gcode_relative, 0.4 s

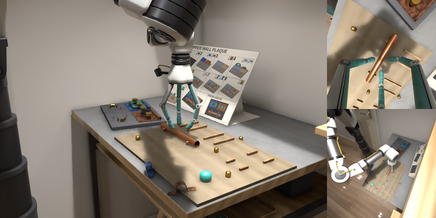R 472 -298 52, 0 0 -100, 96 -27 0, 46, tips 0 -29 199, 25 14 199, -25 14 200. Base. Camera -274 -927 406, 69 66 -29, 69 -73 -1

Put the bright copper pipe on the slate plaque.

G91 G1 X0.5 Y0.2 Z-19.7 A0.0 B0.0 C0.0 S45.4
